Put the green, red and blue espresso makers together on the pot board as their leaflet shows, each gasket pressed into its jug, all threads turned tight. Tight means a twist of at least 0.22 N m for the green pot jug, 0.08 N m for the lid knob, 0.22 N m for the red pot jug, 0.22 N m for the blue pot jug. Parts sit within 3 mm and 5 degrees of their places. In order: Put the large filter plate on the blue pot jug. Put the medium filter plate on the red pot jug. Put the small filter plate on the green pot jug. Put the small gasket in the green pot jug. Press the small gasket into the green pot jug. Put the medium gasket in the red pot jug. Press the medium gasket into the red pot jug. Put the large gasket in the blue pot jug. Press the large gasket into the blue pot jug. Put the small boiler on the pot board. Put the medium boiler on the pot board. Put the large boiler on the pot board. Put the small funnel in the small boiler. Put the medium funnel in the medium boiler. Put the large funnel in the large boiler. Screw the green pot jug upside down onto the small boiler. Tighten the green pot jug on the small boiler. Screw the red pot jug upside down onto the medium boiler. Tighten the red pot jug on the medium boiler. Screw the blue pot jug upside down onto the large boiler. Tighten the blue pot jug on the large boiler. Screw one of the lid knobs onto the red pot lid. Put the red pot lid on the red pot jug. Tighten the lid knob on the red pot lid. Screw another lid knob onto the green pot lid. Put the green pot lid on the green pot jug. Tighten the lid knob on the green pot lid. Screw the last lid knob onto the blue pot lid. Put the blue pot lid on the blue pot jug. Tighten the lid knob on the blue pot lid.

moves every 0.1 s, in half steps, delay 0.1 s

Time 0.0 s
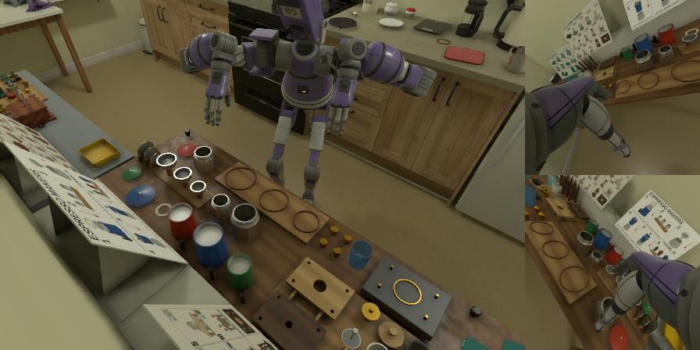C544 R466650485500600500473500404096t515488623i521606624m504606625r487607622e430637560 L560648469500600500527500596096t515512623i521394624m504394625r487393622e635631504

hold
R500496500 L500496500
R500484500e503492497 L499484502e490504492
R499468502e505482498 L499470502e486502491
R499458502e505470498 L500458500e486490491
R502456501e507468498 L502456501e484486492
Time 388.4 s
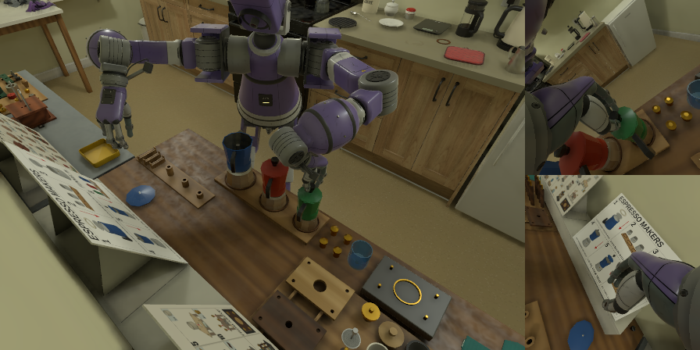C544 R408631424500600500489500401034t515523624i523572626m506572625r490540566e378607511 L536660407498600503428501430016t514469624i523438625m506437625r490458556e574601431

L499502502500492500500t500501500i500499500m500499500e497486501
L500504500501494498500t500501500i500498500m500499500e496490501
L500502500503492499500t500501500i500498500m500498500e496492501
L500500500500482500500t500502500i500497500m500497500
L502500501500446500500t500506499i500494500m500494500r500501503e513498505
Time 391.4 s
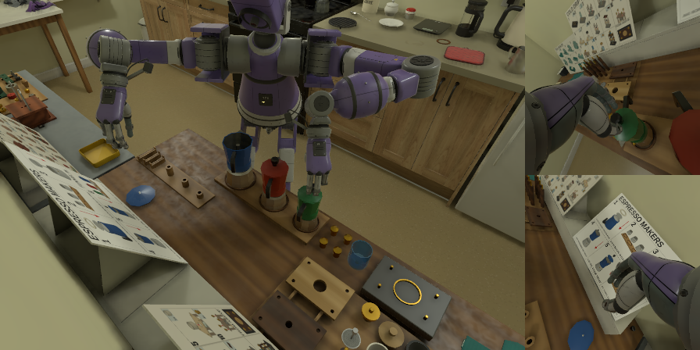C544 R408631424500600501489500401034t515523624i523572626m506572625r490540566e378607511 L535659407503600500501500600031t515476625i523430625m507430625r490460566e607600451

Lt500494500i500505500m500504500
L500500500500502500500
Lt500494500i500505500m500504500
L500500500500502500500i500505500m500504500
L500500500500502500500t500500499i500505500m500504500
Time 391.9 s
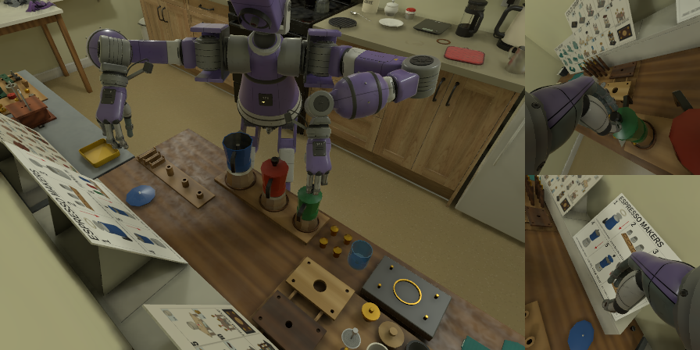C544 R408631424500600500489500401034t515523624i523572626m506572625r490540566e378607511 L535659407503600500502500600023t515472625i523435625m507434625r490460566e607600451

L500502500500506500500i500505500m500504500
L500502500500526500500i500500499m500505500
L500504500502562501500t501490498i500503499m500501499
L500506500502588501500t501482496i499506498m499503498r500499498
L500506500500602500500t501476493i498510497m499506497r500500497
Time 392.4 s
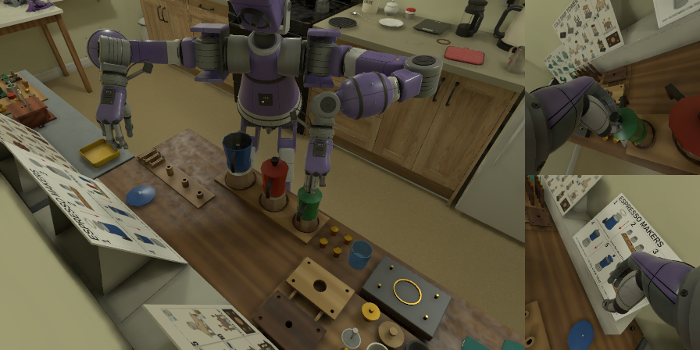C544 R408631424500600500489500401034t515523624i523572626m506572625r490540566e378607511 L535660407504600500525499597019t515473624i524438625m507439625r490460566e611602456

L500504500500604500500t501479494
L501504498502600501500m500508497r500500497
L501504498501600503500r500500497
L501504498501600503500i499511497
L500504500502600501500r500499497
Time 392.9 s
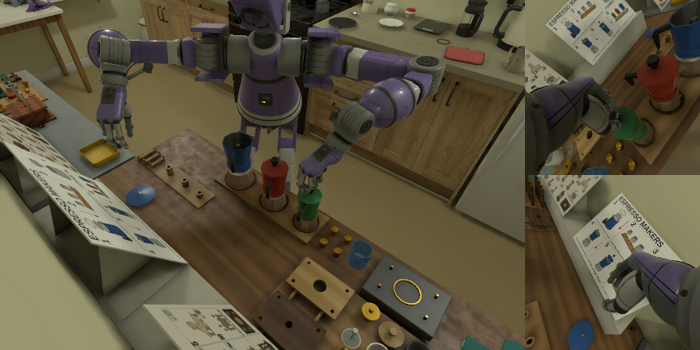C544 R408631424500600500489500401034t515523624i523572626m506572625r490540566e378607511 L535660407502600497594499535016t515469624i523438625m506438625r490460561e615605460

L498506499502602501500
L498506499502602501500
L497504501502602501500i498510496r500499498
L497504501503602499500
L499506502501600498500
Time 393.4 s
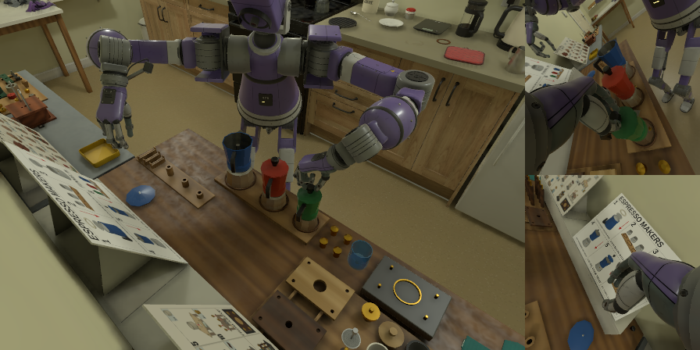C544 R408631424500600500489500401034t515523624i523572626m506572625r490540566e378607511 L535660407498600497582500443016t515469624i524439626m506438625r490458558e602609446

L499504502501600498500r500499499
L499504502501602498500
L497504501501604498500
L497504501501602496500
L499504502501600496500
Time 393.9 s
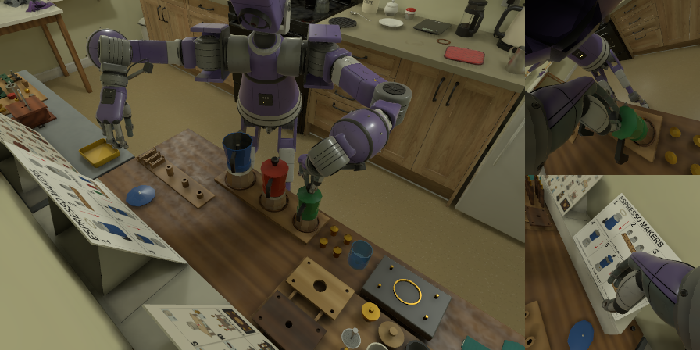C544 R408631424500600501489500401034t515523624i523572626m506572625r490540566e378607511 L535660407496600499511499401016t515469624i524439625m506438625r490457556e583611434

L500504500501604498500
L500504500501582498500
L499504502501544496500
L501504503
hold
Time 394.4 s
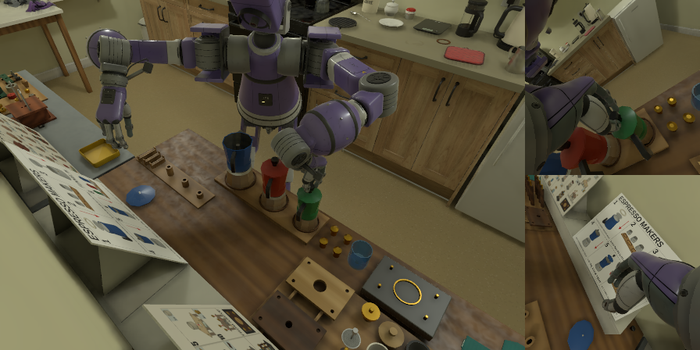C544 R408631424500600500489500401034t515523624i523572626m506572625r490540566e378607511 L535660407498600502433500426016t515469624i524439625m506438625r490457556e574602431

hold
L500500500500500500500
hold
hold
hold
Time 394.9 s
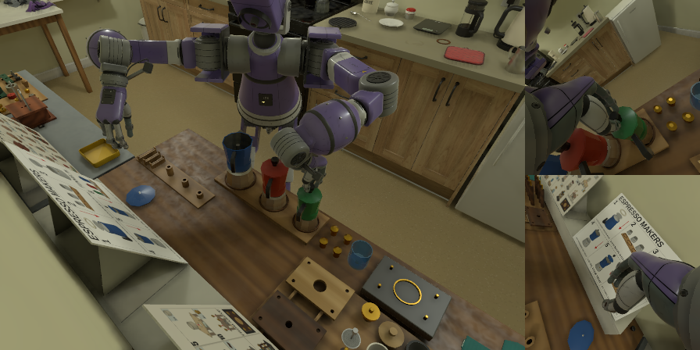C544 R408631424500600500489500401034t515523624i523572626m506572625r490540566e378607511 L535660407498600502432500427016t514469624i524439625m506437625r490457556e574602431

L500502500501498498500t501487496i499507498m500505498
L499504502501494498500t500497500i500502500m500501500
L501504503500494500500t500501500i500499500m500499500e501488503
L502504501500494500500t500501500i500498500m500499500e499486502
L500504500500492500500t500501500i500497500m500498500e497488501
L500502500500482500500t500502500i500497500m500497500e501490503
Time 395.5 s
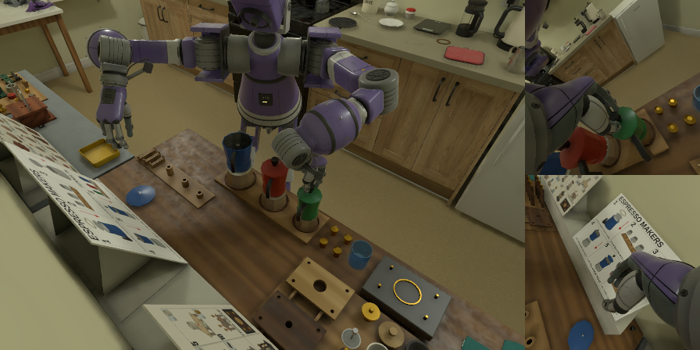C544 R408631424500600500489500401034t515523624i523572626m506572625r490540566e378607511 L535660407498600502435500424019t514472625i524438625m506436625r490457556e574600431

L500498500500446500500t501505500i500494500m500494500r500501502
L502498501500410500500i499494500r500501505e531508509
L501498503500392500500m500497500r500501505
L501496503498386499500t500501500r500501506e565508525
L501496503499386502500r500501505
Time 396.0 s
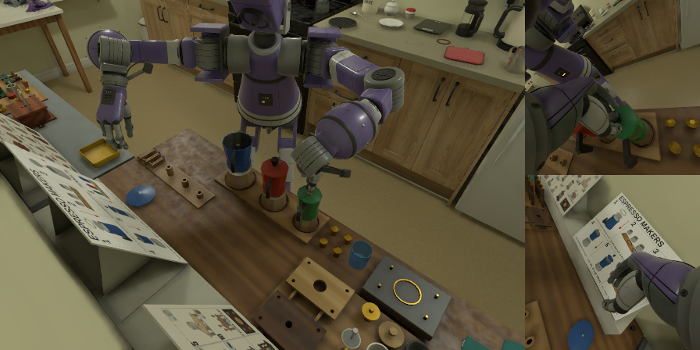C544 R408631424500600501489501401034t515523624i523572626m506572625r490540566e378607511 L535660407498600501490500401031t515476625i524431625m506430625r490458560e580600433

L499496502499388502500r500501504
L500498500499388502500e583498553
L498498499499388502500
L498498499499388502500
Re500502500 L500500500499392502500e568490567
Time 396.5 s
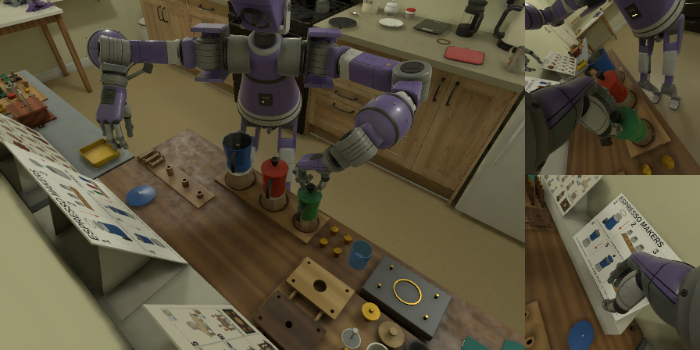C544 R408631424500600500489500401034t515523624i523572626m506572625r490540566e378607511 L535660407499600498577499436031t515477625i523430625m506430625r490459566e601601446

L500498500497400501500
L498498499497408501500
L498498499497416501500e525478538
L498498499497422501500
L497498501499428502500e513498517
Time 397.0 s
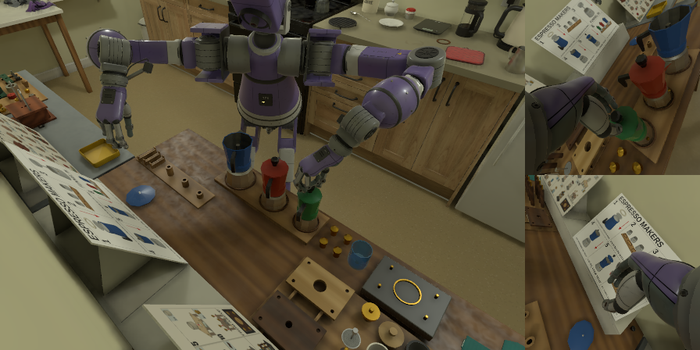C544 R408631424500600500489500401034t515523624i523572626m506572625r490540566e378607511 L535660407502600497594499533031t515477625i523430625m506430625r490459566e614597460

L499500502499426502500e509526505
L501502498500420500500e501538490
L501500496498416499500e492538476
L501498498498406499500
L501498498498396499500
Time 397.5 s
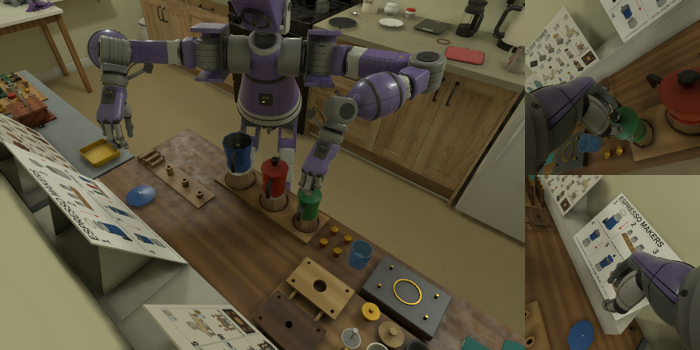C544 R408631424500600500489500401034t515523624i523572626m506572625r490540566e378607511 L535660407504600499548499588031t515477625i523430625m506430625r490459566e614602460

L499498497498422499500
L498500499498464499500
hold
L502500501
Lt500498500i500501500
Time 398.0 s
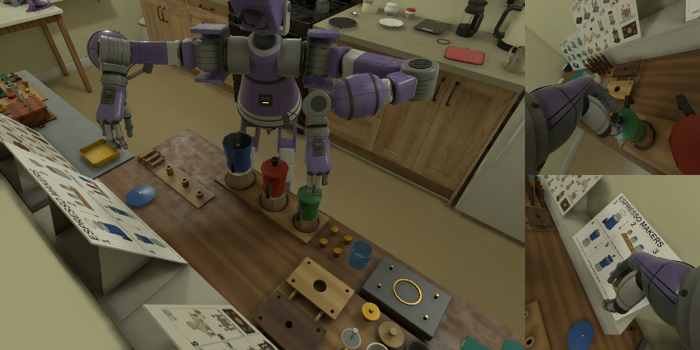C544 R408631424500600500489500401034t515523624i523572626m506572625r490540566e378607511 L535659407503600500496501600031t515477625i524430625m506430625r490459566e606602450

Lt500494500i500505500m500504500
Lt500494500
L500500500500502500500t500494500i500505500m500504500
Lt500497500i500505500m500504500
L500500500500504500500t500500499i500505500m500504500
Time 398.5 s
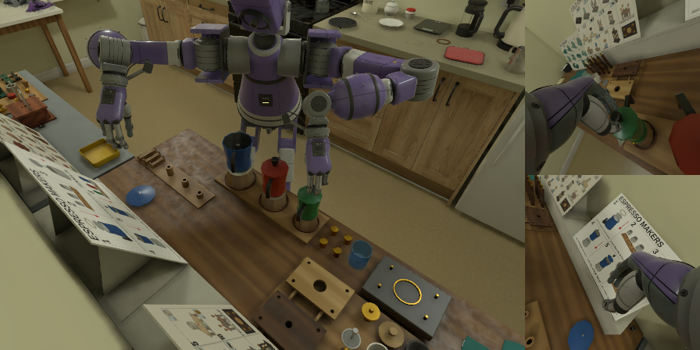C544 R408631424500600500489500401034t515523624i523572626m506572625r490540566e378607511 L535659407504600500496500600022t515472625i524435625m506434625r490459566e606602450

L500502500500508500500i500501500m500504500
L500504500502536501500m500505500
L499506502502576501500i500499500m500505500
L501504503502598501500t501494499i500504499m500501499
L501504503500604500500t501486497i499508498m500503498r500500498
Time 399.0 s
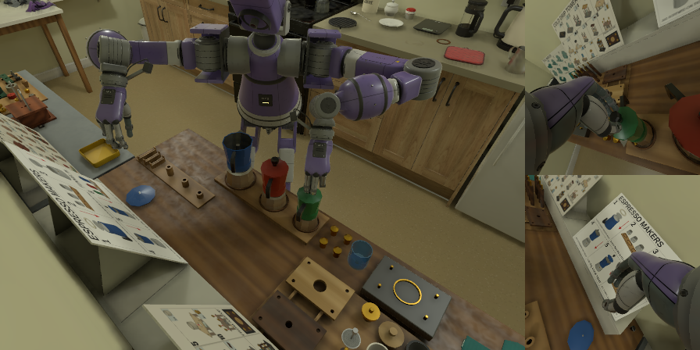C544 R408631424500600500489500401034t515523624i523572626m506572625r490540566e378607511 L535660407504600500526499596019t515473624i524437626m506440625r490459566e612604456

L500504500499602502500t502480494i498512496m500505497r500500497
L500504500501604503500t502481494
L503504499501604503500t502481494i498513496m499507497r500500497
L502504501501606503500r500500497
L499504502502604501500
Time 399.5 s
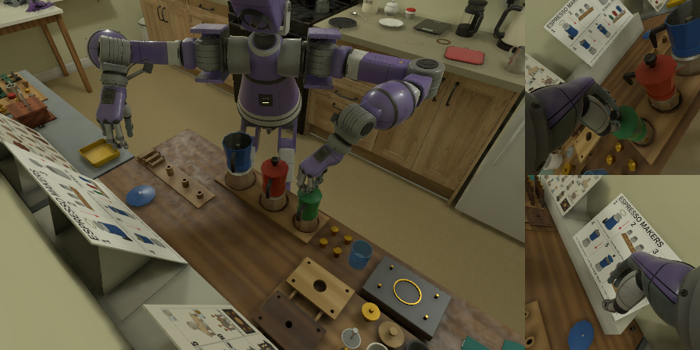C544 R408631424500600500489500401034t515523624i523572626m506572625r490540566e378607511 L535661407502600497595499532015t514469624i524438626m506440624r490459562e615607460

L499504502502606501500t503482494r500500497
L499504502502606501500
L502506501503606499500
L502506501503602499500r500499498
L502504501501604498500
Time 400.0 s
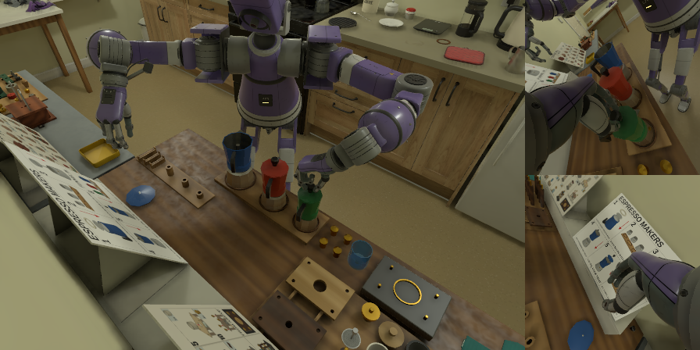C544 R408631424500600500489500401034t515523624i523572626m506572625r490540566e378607511 L535661407498600498579500439015t514469624i524438626m506441624r490459558e601611445

L502504501501606498500
L502506501501604496500t504482495r500499499
L503506499499604496500
L503504499499606497500
L503504499501602498500
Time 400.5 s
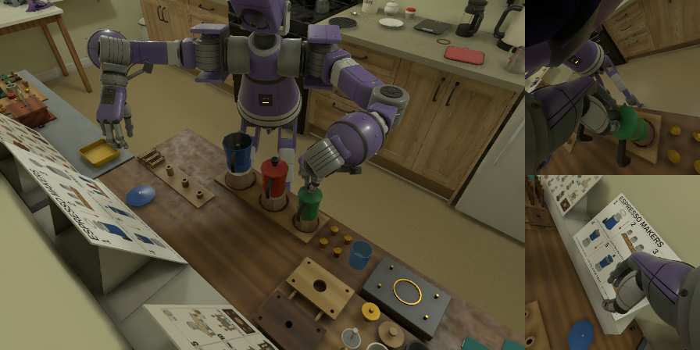C544 R408631424500600500489500401034t515523624i523572626m506572625r490540566e378607511 L535661408496600501502501400015t513469624i524438626m506441624r490458557e582613433

L503504497501602496500
L503504497499572496500
L503504499499528497500
hold
hold
